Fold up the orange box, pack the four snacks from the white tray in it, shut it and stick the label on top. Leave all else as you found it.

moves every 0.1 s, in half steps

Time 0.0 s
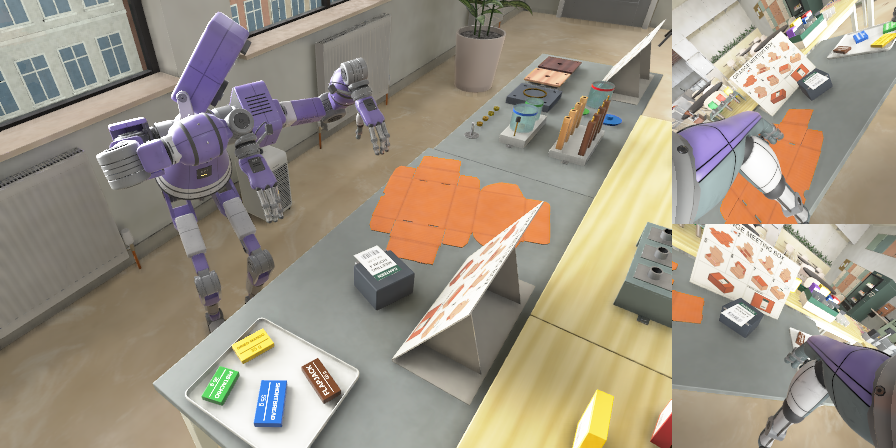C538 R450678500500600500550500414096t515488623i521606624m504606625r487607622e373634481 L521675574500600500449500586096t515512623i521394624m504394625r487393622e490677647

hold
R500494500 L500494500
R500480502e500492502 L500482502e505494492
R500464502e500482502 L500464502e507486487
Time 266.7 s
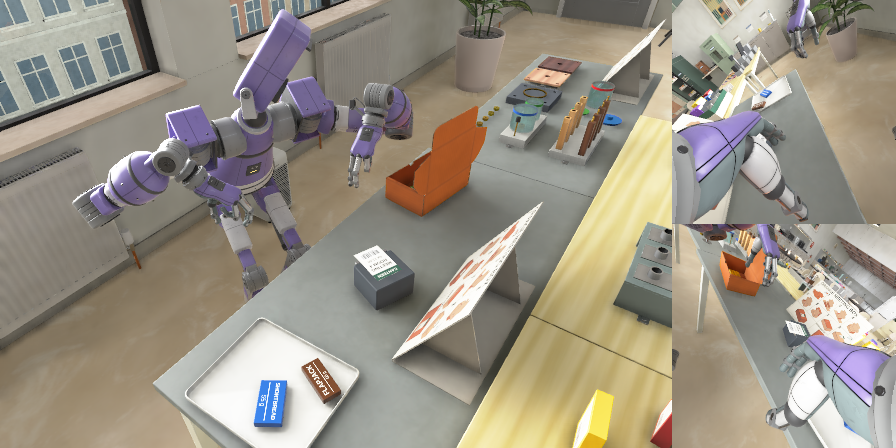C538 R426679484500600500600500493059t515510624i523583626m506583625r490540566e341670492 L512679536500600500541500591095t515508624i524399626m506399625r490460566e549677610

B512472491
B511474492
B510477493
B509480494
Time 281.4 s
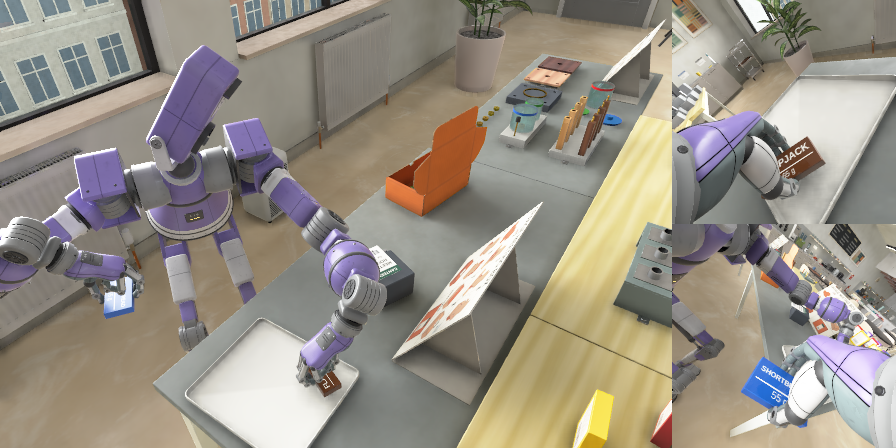C538 R377679422500600500595500531053t515513624i524581625m507581625r489543556e301676433 L485715396500600500585500553040t515482624i523427626m506427625r490460561e488681474

Rt502513499 L498420500
L497412506500502500500i500506499r500499497
L497412512
L494426528500502500500
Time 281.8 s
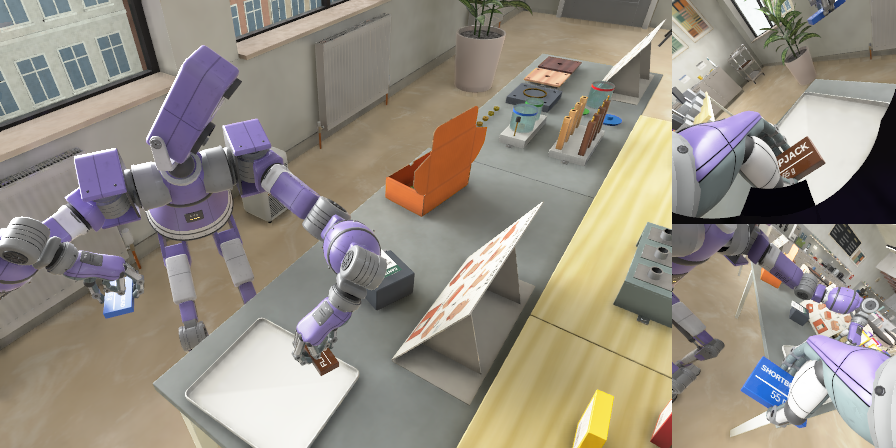C538 R377679422500600500595500531053t516513625i524581625m507581625r489543556e301676432 L485698397500600500586500552040t515482624i524427626m506427625r490459558e490672473

L487444551r500499498
L483462575500502500500
L480474591
L476480596502502500500e544534568
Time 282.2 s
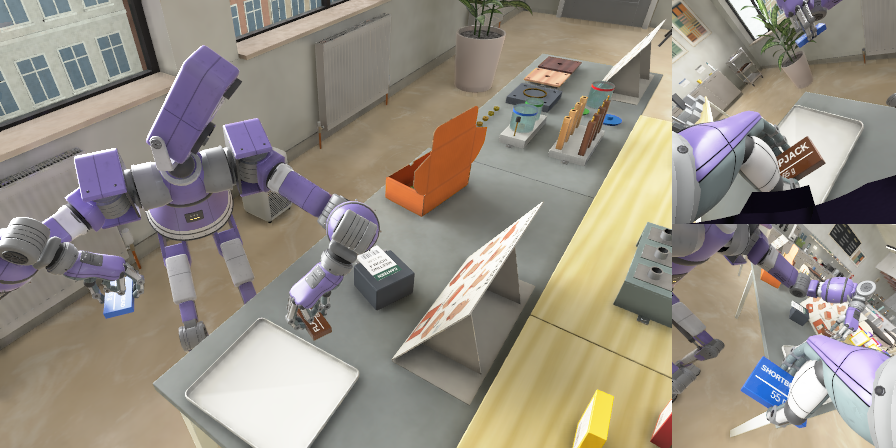C538 R377679422500600500595500531053t516513625i524581625m507581625r489543556e301676433 L481688414501600499586500551040t515482624i524427626m506427625r490458556e498677484

L476484596e546516572
L475482598502504502500e545504578
L475482598e538502574
L476482594
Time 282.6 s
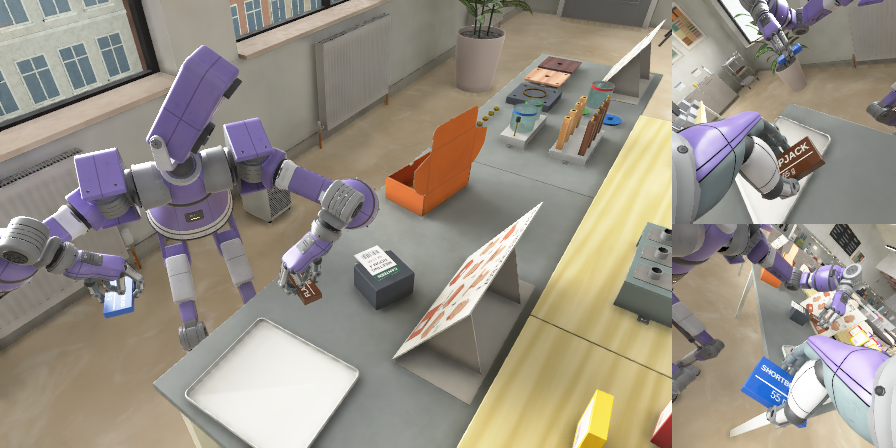C538 R377679422500600500595500531053t516513625i524581625m507581625r489543556e301676433 L476684435501600499587500549040t515482624i524427626m506427625r490458556e507679499

L476482596502502502500
L476482596502504502500
L476482590
L481484579502502502500
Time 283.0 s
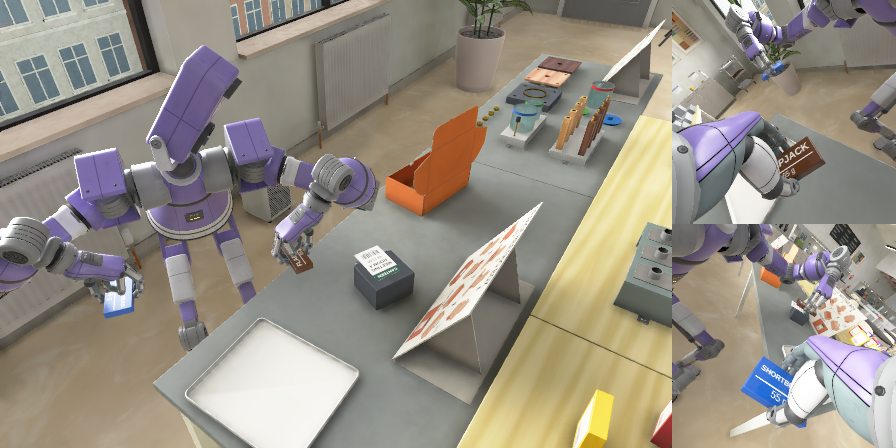C538 R377679422500600500595500531053t516513625i524581625m507581625r489543556e301676433 L471681453501600499588500548040t515482624i524427626m506427625r490458556e512680514

L487488559
L491494533
L495498512
hold
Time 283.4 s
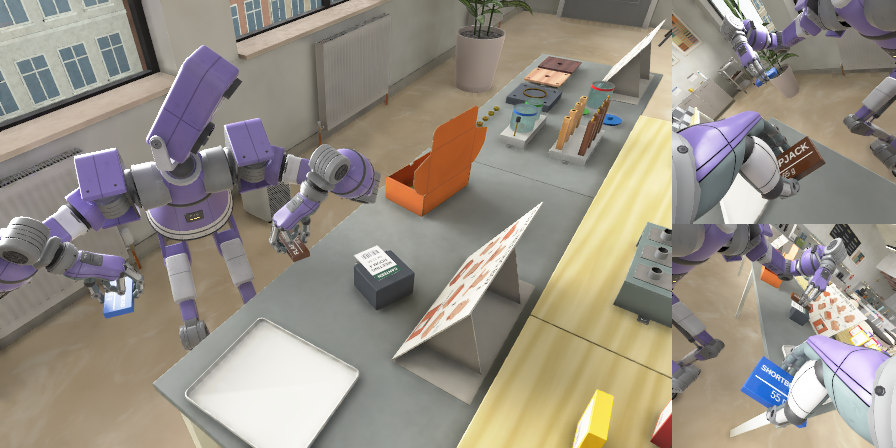C538 R377679422500600500595500531053t516513625i524581625m507581625r489543556e301676433 L469679461500600500588500547040t515482624i524427626m506427625r490458556e513679520

hold
B499501500
B496504501
B491509504
B484516507
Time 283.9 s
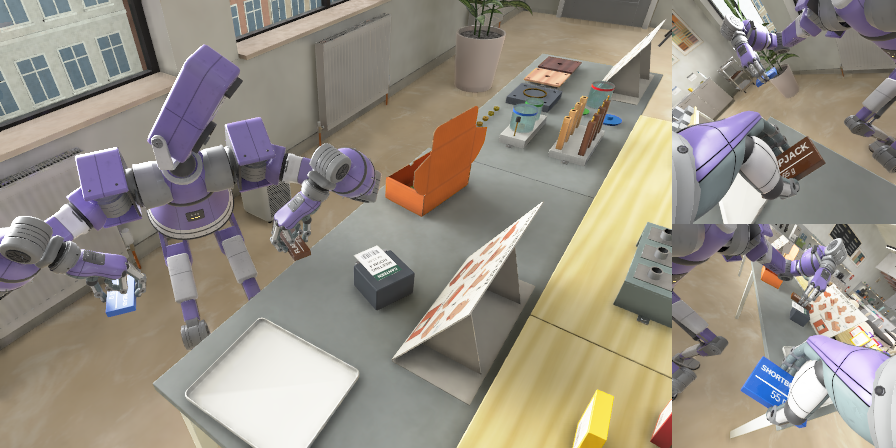C538 R378679424500600500595500532053t516513625i524581625m507581625r489543556e303676434 L470679464500600500588500548040t515482624i524427626m506427625r490458556e514679523

B478522509
L502498504 B473527510
B469531512
B466533513
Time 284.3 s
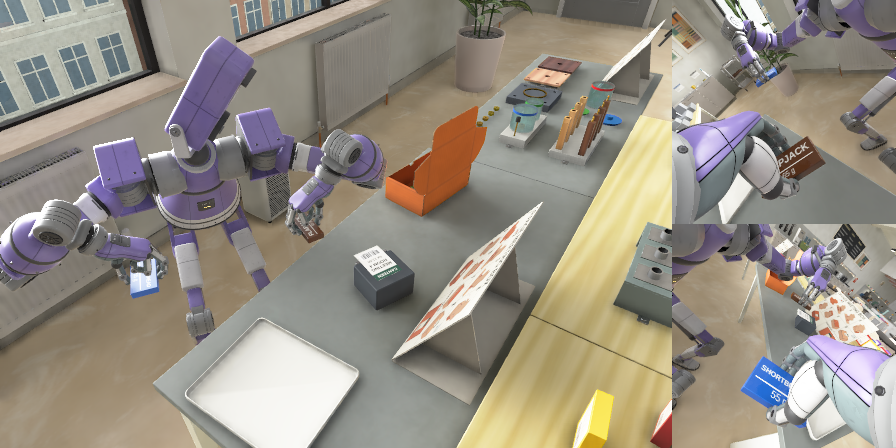C538 R387679439500600500594500535053t516513625i524581625m507581625r489543556e312676447 L478679481500600500586500550040t515482624i524427626m506427625r490458556e521679542

B466534513
B466533513
B468531513
B471529512
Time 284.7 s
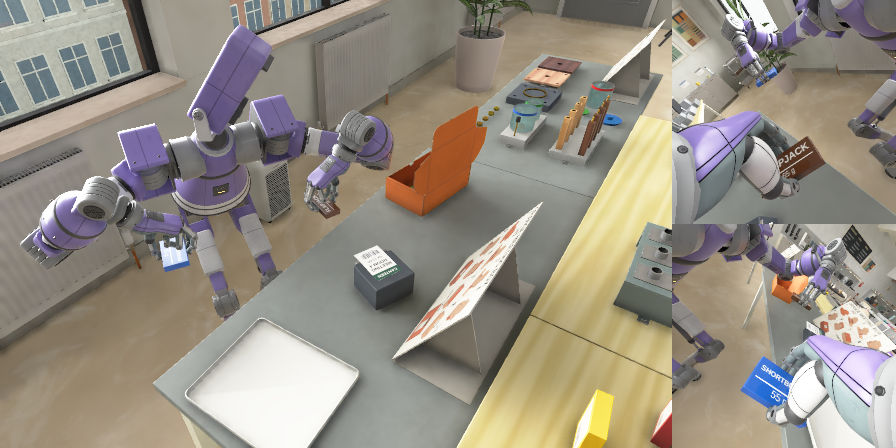C538 R399679459500600500592500538053t516513625i524581625m507581625r489543556e323676463 L487679505500600500584500554040t515482624i524427626m506427625r490458556e527679567

B475525510
B480520508
B486514505
B492507503
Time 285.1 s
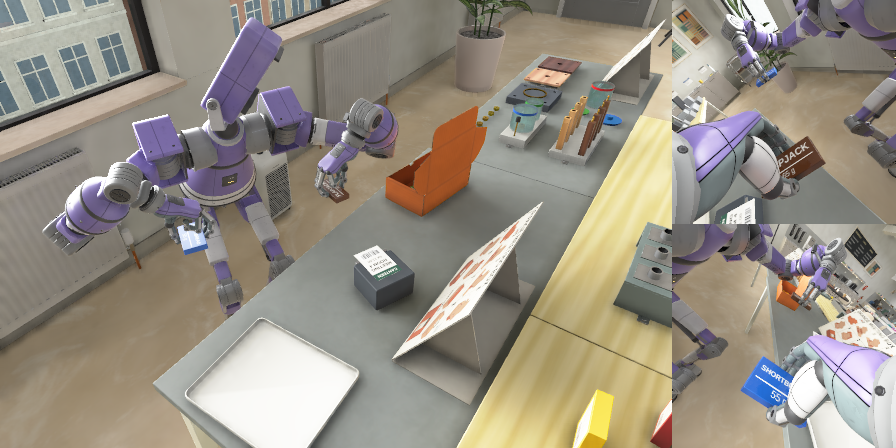C538 R405679471500600500591500540053t516513625i524581625m507581625r489543556e329676474 L493679518500600500583500556040t515482624i524427626m506427625r490458556e531679582

B498502501
B500502501
B498505501
B496509502
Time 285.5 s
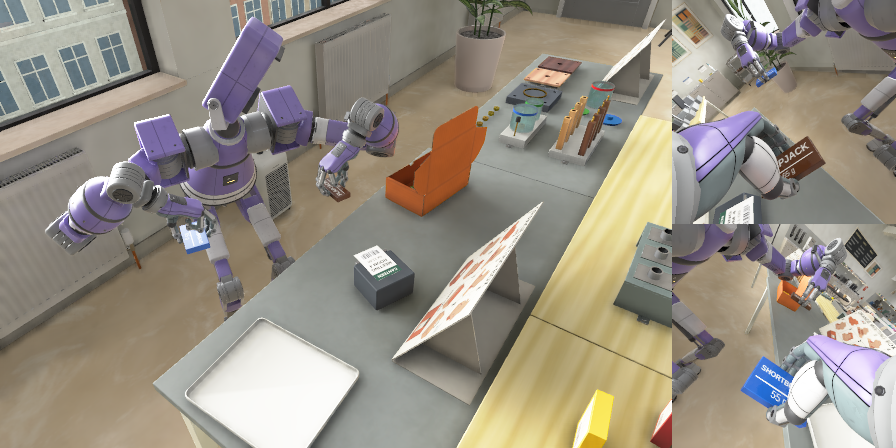C538 R406679472500600500591500541053t516513625i524581625m507581625r489543556e331676475 L493679520500600500583500556040t515482624i524427626m506427625r490458556e532679584

B495512504
B494515505
B493517505
B492519506
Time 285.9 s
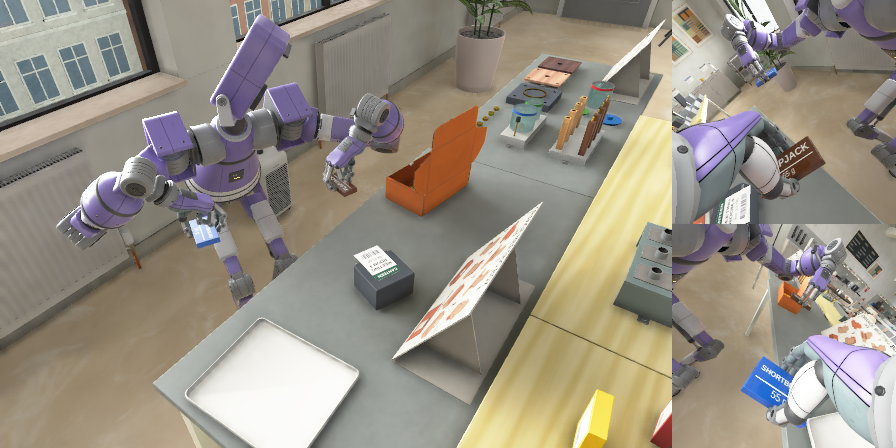C538 R412679478500600500591500542053t516513625i524581625m507581625r489543556e336676479 L499679527500600500582500557040t515482624i524427626m506427625r490458556e536679591

B491522507
B490525508
B490527509
B489529509
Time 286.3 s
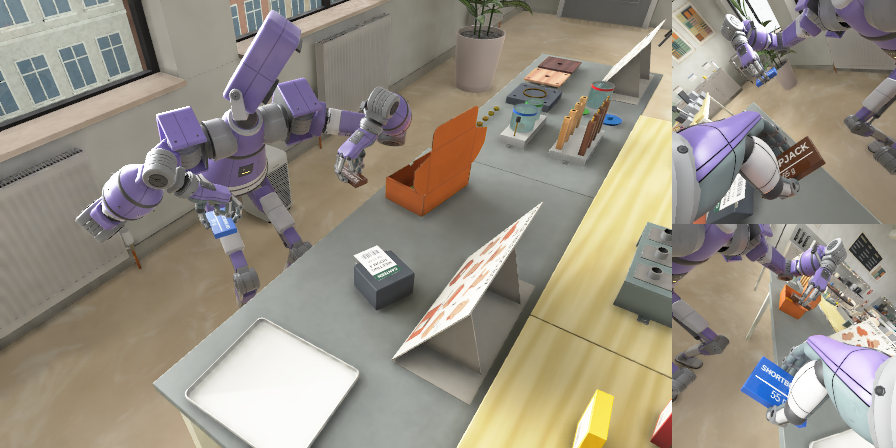C538 R420679485500600500590500544053t516513625i524581625m507581625r489543556e346676486 L506679536500600500581500559040t515482624i524427626m506427625r490458556e543679603

B488531510
B486533511
B486534511
B486535511
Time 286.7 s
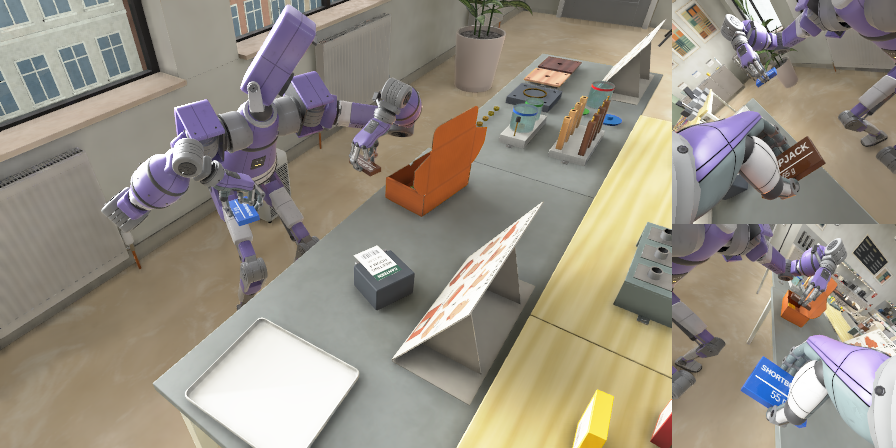C538 R434679499500600500588500547053t516513625i524581625m507581625r489543556e358676496 L518679553500600500579500562040t515482624i524427626m506427625r490458556e552679619

B485536512
B485538512
B485539512
B484539512
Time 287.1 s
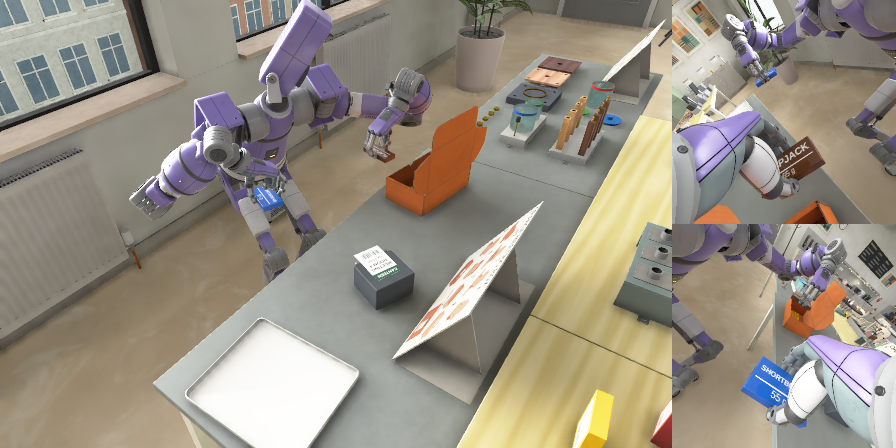C538 R449679514500600500587500550053t516513625i524581625m507581625r489543556e373676509 L530679571500600500577500564040t515482624i524427626m506427625r490458556e562679638

Lt502488499i499506499m500507498r500499500 B484538513
B484538513
B484539513
B484540512
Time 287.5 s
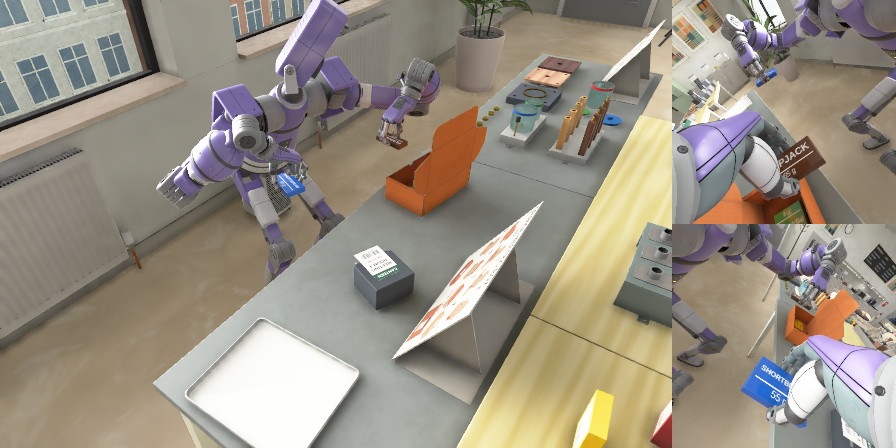C538 R463679530500600500585500553053t516513625i524581625m507581625r489543556e387676522 L542679591500600500574500567040t516482625i524427626m506428625r490457556e571679659

B484539512
B485538512
B485537512
B485536512
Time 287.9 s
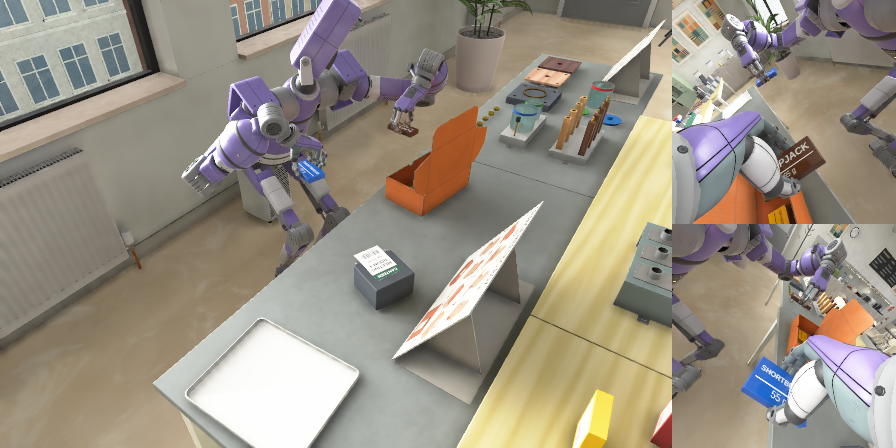C538 R474679545500600500583500556053t516513625i524581625m507581625r489543556e401676536 L552679608500600500572500570040t516482625i524427626m506428625r490457556e580679679

B486535511
Lt500488498 B487533510
B487532510
B488530510
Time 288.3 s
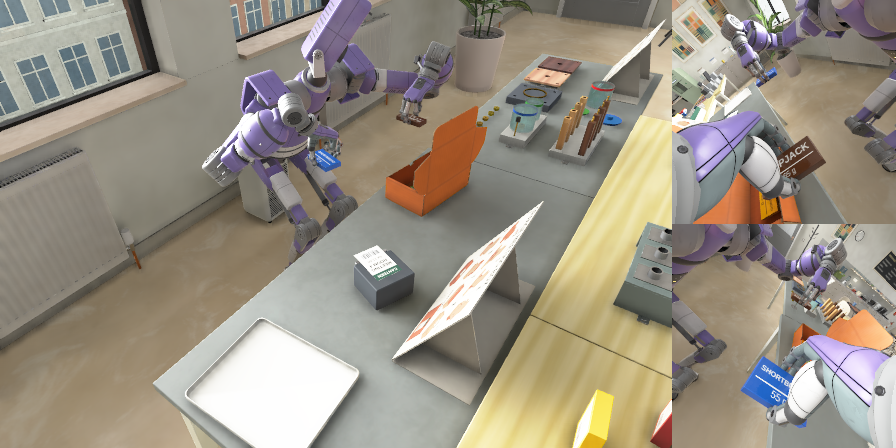C538 R487679562500600500581500559053t516513625i524581625m507581625r489543556e412676548 L562679627500600500569500572040t516482625i524427626m506428625r490457556e586679697

B489528509
B490526508
B490524508
B491521507
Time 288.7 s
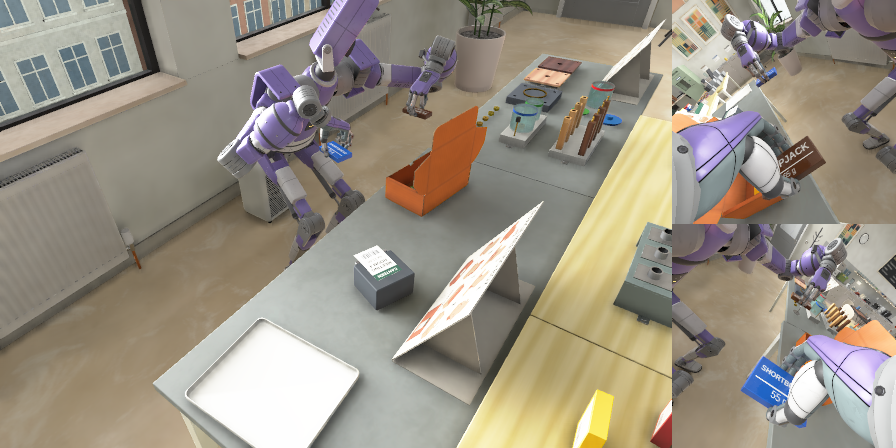C538 R496679574500600500579500561053t516513625i524581625m507581625r489543556e421676558 L569679641500600500567500574040t516482625i524427626m506428625r490457556e591679712

B493519506
B494516505
Lt499488498m500506498 B495513504
B495511504
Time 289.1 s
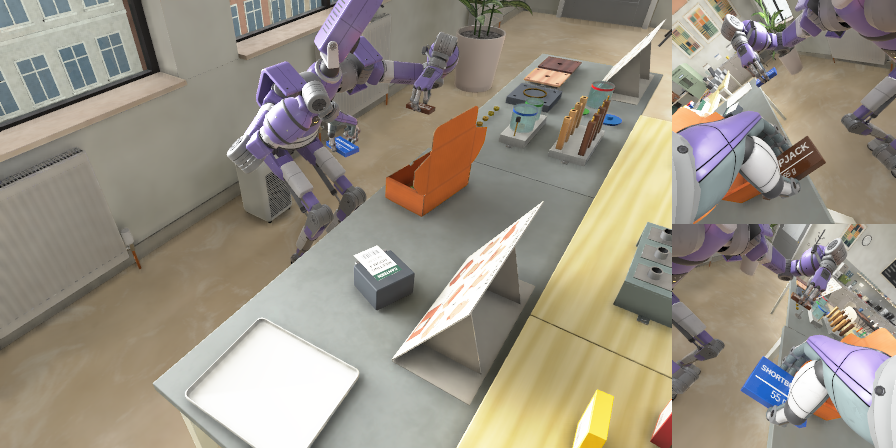C538 R501679581500600500578500563053t516513625i524581625m507581625r489543556e426676564 L573679650500600500566500575040t516482625i524427626m506428625r490457556e594679721

B497508503
B498505502
hold
hold
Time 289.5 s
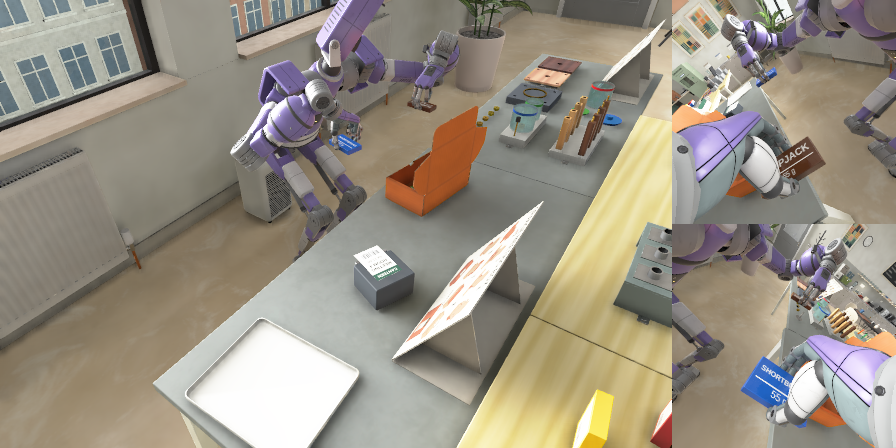C538 R502679584500600500578500563053t516513625i524581625m507581625r489543556e428676566 L574679653500600500566500576040t515482625i524427626m506427625r490457556e595679724

hold
hold
Rt500512498i499495500m500493498
hold
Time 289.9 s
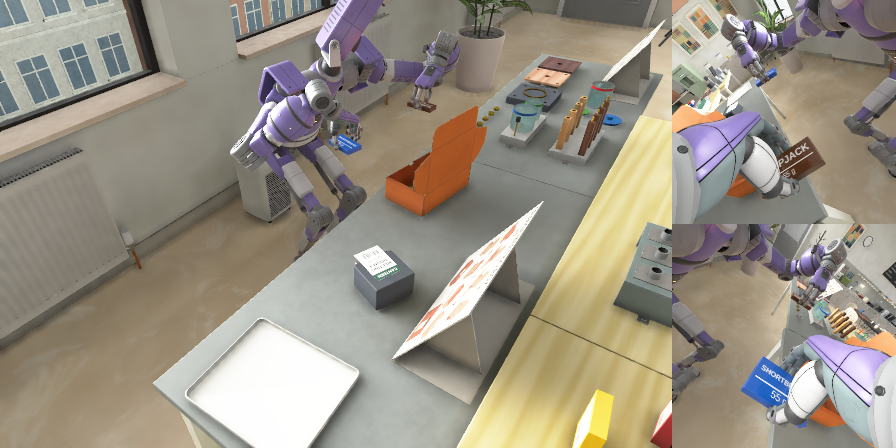C538 R502679584500600500578500563053t516513624i524581625m507581625r489543556e428676566 L574679653500600500566500576040t515482625i524427626m506427625r490457556e595679724

hold
R518506496 L510504483
R539512487500498500500 L521512464500502500500
R564522480 L537520439500504500500
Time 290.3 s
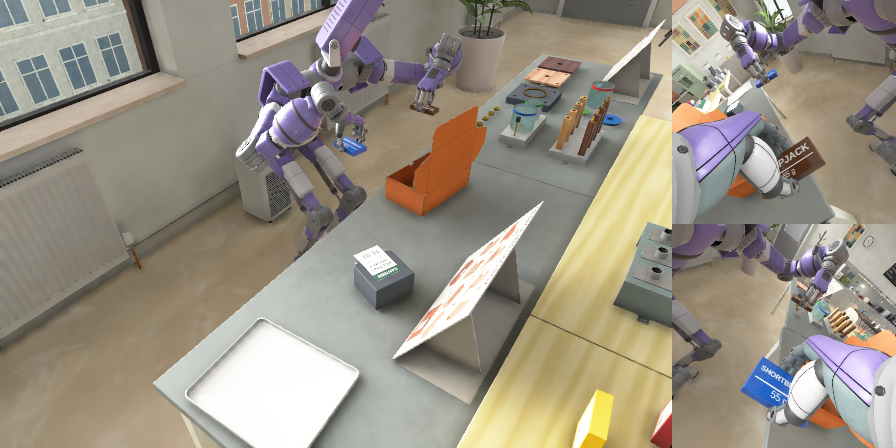C538 R508681582500600500577500564053t516513624i523581625m507581625r489543556e432677566 L577681648500600500566500575040t515482625i524427626m506427625r490457556e595680720

R583528473500496500500 L549524420500504500500
R595530470 L554526410500506500500
R599532471500496500500 L554528406500506498500
R599532471498496498500 L554528406500504498500
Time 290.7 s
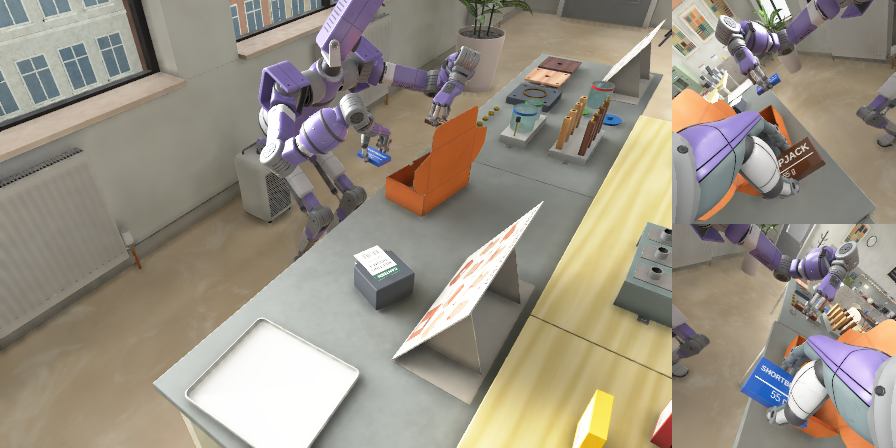C538 R528688576499600501575500566053t516513624i523581625m507581625r489543556e451680564 L589687628499600501569500572040t515482625i524427626m506427625r490457556e596681703

R597532470498496498500 L554526408498504498500
R599530475498496498500 L552524414498506498500
R600530479498496498500 L545522424
R599530491498496498500 L531516446498502498500
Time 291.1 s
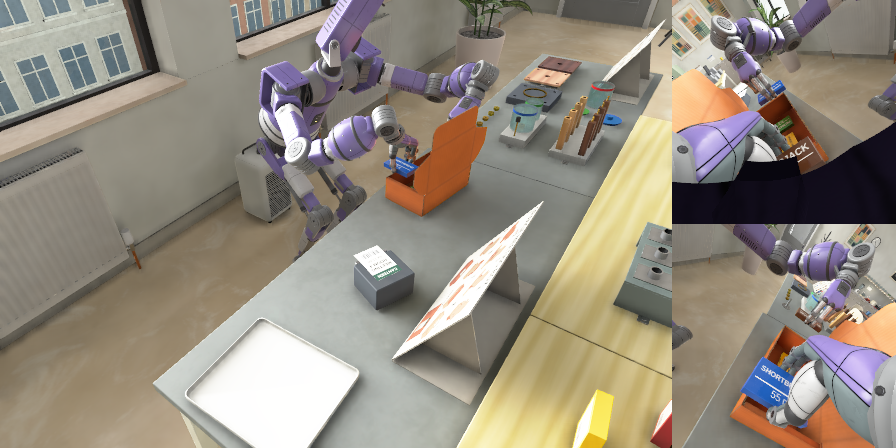C538 R549694571499600500573500568053t516513624i523581625m507581625r489543556e470681566 L599692611499600501572500570040t515482625i524427626m506427625r490457556e594678685

R588530502 L516508473
R570544508498498498500 L509502489t502488498i500505499m499506498
R542562506e525518514
R520574502e501528508
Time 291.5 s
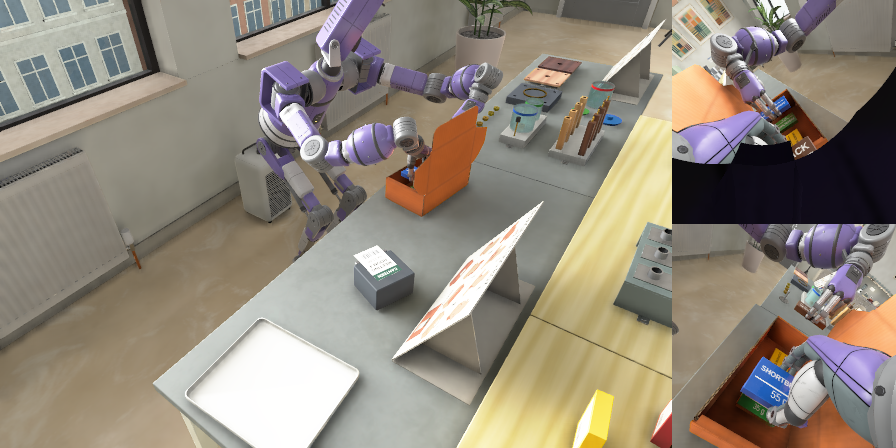C538 R562705572500600500572500569053t516513624i523581625m507581625r489543556e482682571 L601693609500600500572500570040t516482625i524427626m506428625r490457556e593677681

R506576501
R500562502
R500540502
R500524500
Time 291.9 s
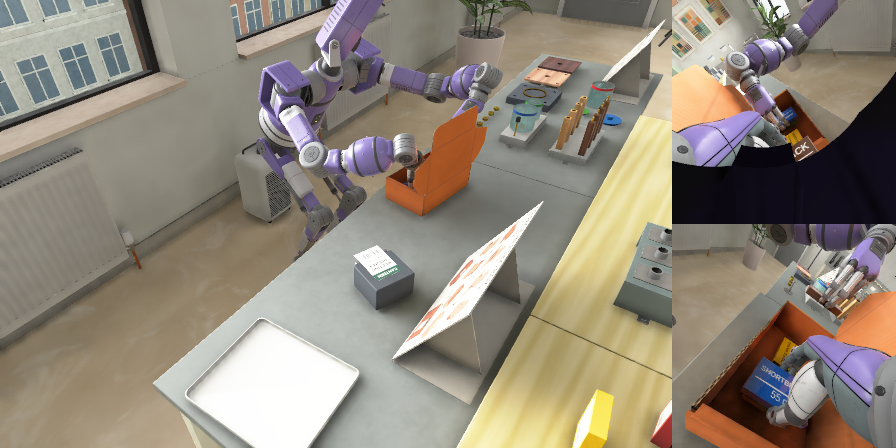C538 R563717572500600500572500569053t516513624i523581625m507581625r489543556e480688572 L601693609500600500572500570040t516482625i524427626m506428625r490457556e593677682

R500514498 Lt499488497
hold
hold
hold
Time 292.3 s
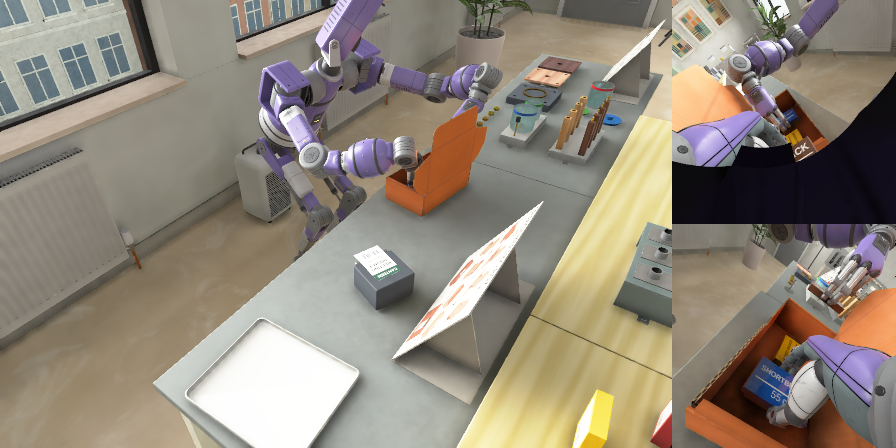C538 R563719572500600500572500569053t516513624i523581625m507581625r489543556e480689572 L601693609500600500572500570040t515482624i524427626m506427625r490457556e593677682

Rt500509499i500496500m500495499 L498500498
R500498500t500503500i500499500m500498500
Rt500499500i500501500m500501500
R500498500t500499500i500501500m500501500 L502498502
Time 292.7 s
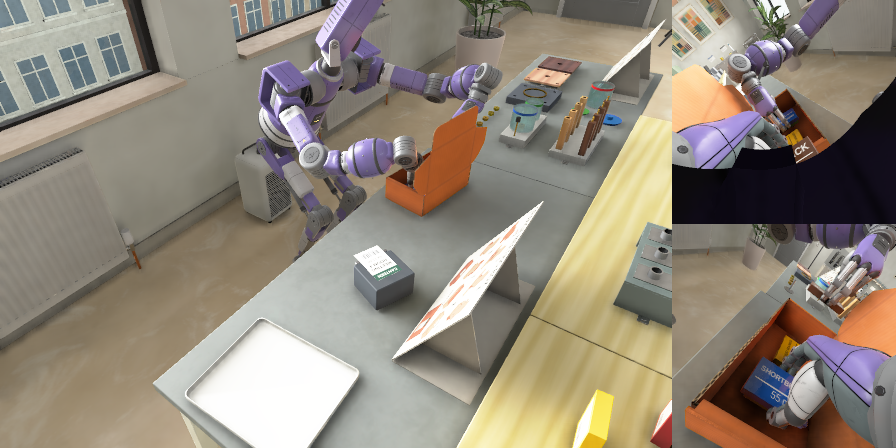C538 R563718572500600500572500569055t516512624i524582626m507582625r489543556e480689572 L600693609500600500572500570040t515482624i524427626m506427625r490457556e593677681

R500492500t500499500i500502500m500502500
R500480500t500498500i500503500m500502500
R500460502t500494500i500505500m500505500r500499501
R500440500t500495500r500499505
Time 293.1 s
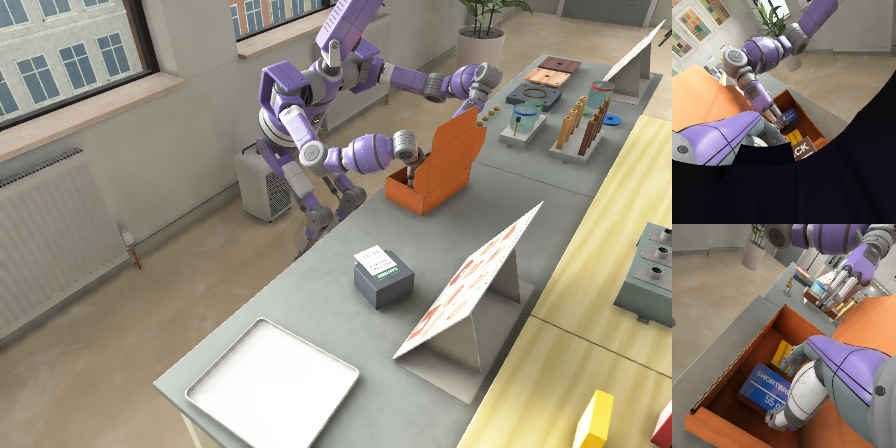C538 R563712572500600500572500569063t516508624i524586626m507586625r489543557e480687572 L601693609500600500572500570040t515482624i524427626m506427625r490457556e593677682

R494424495502502500500r501497507 L498500498
R489418493502506500500r501498507 L495500493t501488498i499505499m500506498
R471426491500514502500 L479502482
R452434494500520502500r500500503 L465504467
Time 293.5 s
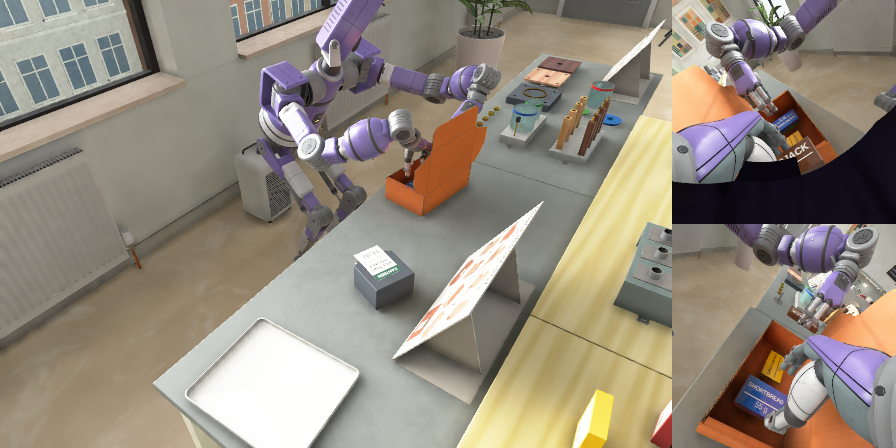C538 R558695571500600500577500564067t516506624i524588626m507587625r490540564e480680570 L598693606500600500572500570040t515482624i524427625m506427625r490457556e592677680

R431450504500524500500e428494474 L446510449
R418466515500524500500 L437512438e483504462
R410474522500526500500 L437522440
R405476526502526500500 L446534449
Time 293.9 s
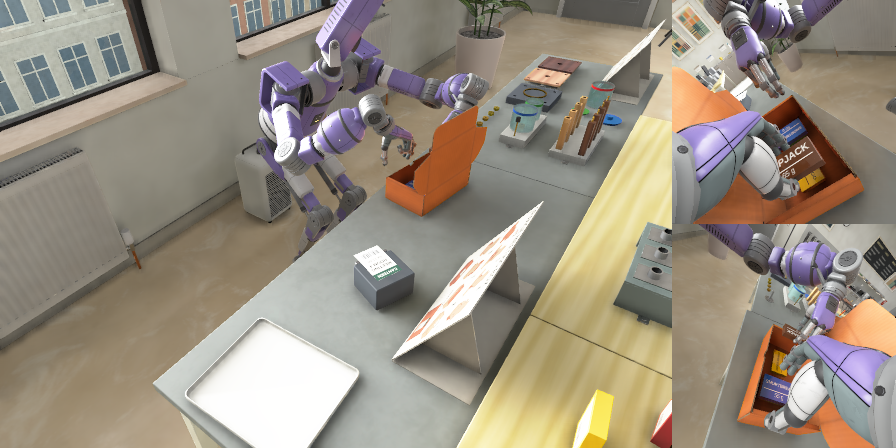C538 R540688574500600499588500548067t516506624i524588626m507588625r490540566e462680565 L585697594500600500572499570040t515482624i524427625m506427625r490457556e589678673

R403478526502524500500 L463554465
R403478526502524500500 L480568480
R407478526502526502500 L493572493
R407478526502526502500 L498566500
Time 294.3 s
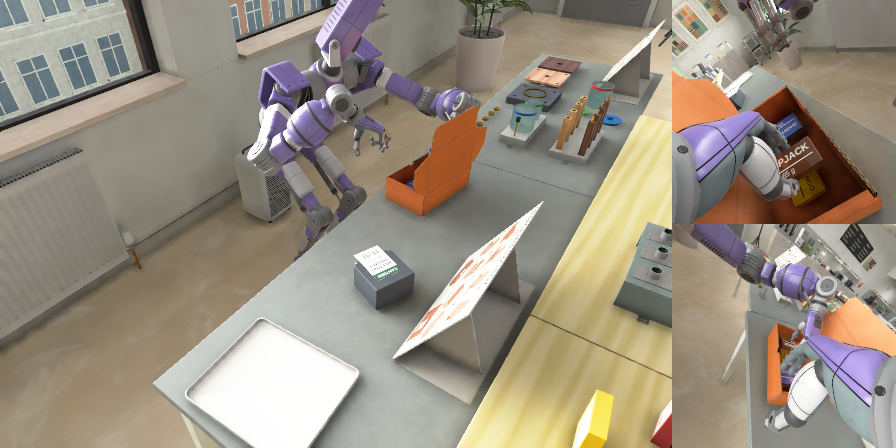C538 R522684579500600499595500533067t516506624i524588626m507588625r490540566e441679564 L581709590500600500572500570040t515482624i524427625m506427625r490457556e586686671

R410478524502524500500 L500552500
R418480523502520500500 L500536500
R438486517502516502500 L500522500
R463492509502510502500e450476516 L502512500
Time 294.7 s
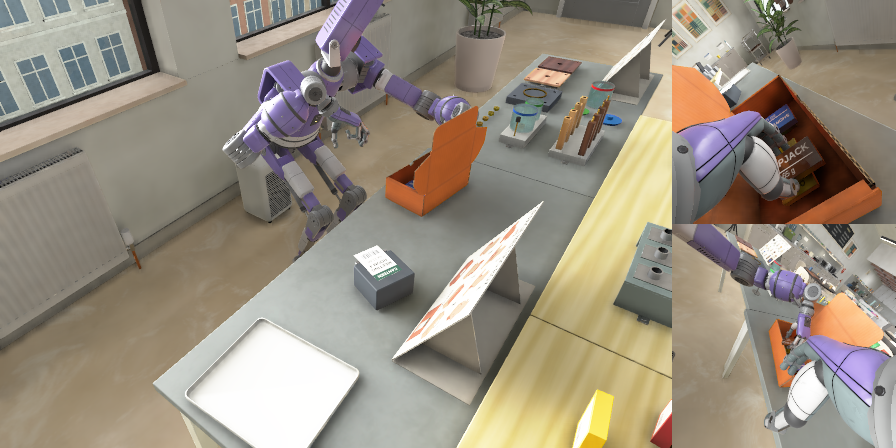C538 R504679584500600500599500516067t516506624i524588626m507588625r490540566e422674568 L581718590500600500572500570040t515482624i524427625m506427625r490457556e585690672

R484496505e475486508
hold
R500500500500500500500
hold
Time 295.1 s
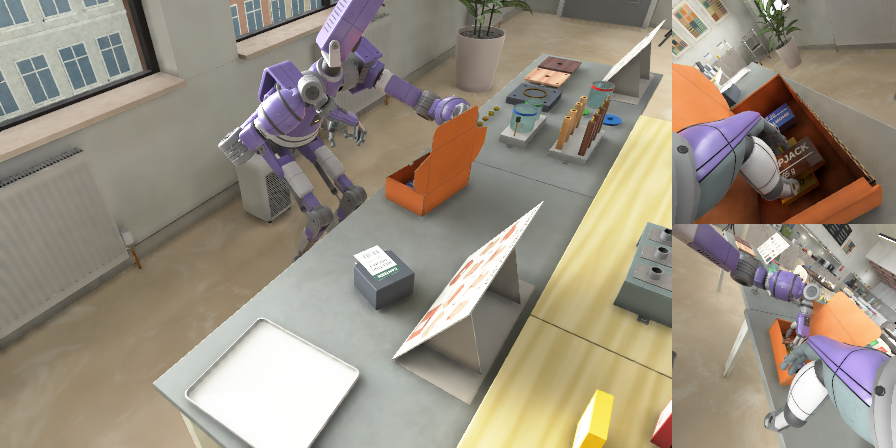C538 R503679584500600500599500516067t516506624i524588626m507588625r490540566e419672569 L581719590500600500572500570040t515482624i524427625m506427625r490457556e585691672

Lt501491499i500504500m500505499
Lt500497500i500501500m500502500
L500498500t500501500i500499500m500499500
Lt500501500i500499500m500499500
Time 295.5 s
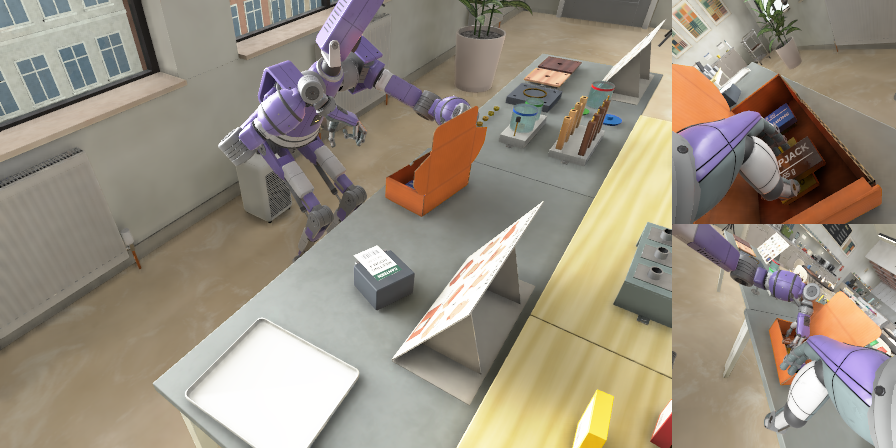C538 R503679584500600500599500515067t516506624i524588626m507588625r490540566e419672569 L581719590500600500572500570043t515484624i524426626m506426625r490457556e585691672

Lt500501500i500498500m500498500
L500492500t500502500i500498500m500498500
L500480500t500505500i500493500m500494500r500501502
L500458500r500501505
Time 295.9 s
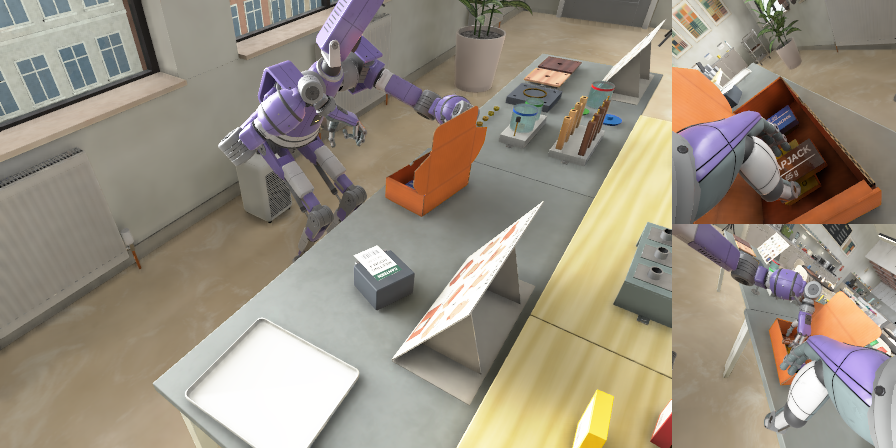C538 R503679584500600500599500516067t516506624i524588626m507588625r490540566e419672569 L581716590500600500572500570050t515487624i524421626m506422625r490457557e585690672

L500438502t500502500r500503506
L504422504500498500500m500498500r500502507
L507416511500494500500r500501505e514456501
L510422529500486500500r500500504
